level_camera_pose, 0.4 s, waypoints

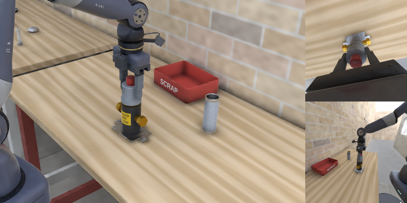R -50 515 991, 0 100 1, 64 1 -77, 56. Base. Camera 1509, 1 49 87, 100 -2 0
R488629498500600501564501423056 B500500500

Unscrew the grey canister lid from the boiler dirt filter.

R487629498500600501599500510046
